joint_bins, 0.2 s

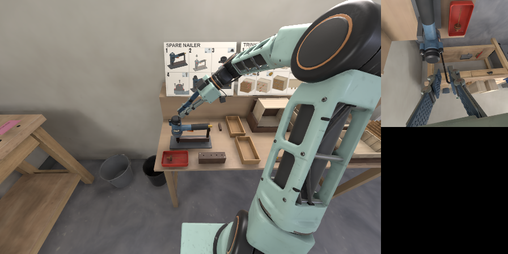R joints 27 26 32 96 35 70 -118, 497 180 1088, -10 72 -69, -97 -23 -10, 20. Torso joints 332. Base. Camera 2 136 1472, 72 1 -70, 2 -100 0

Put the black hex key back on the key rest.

127 129 129 132 130 123 126 37 128 128 128 128
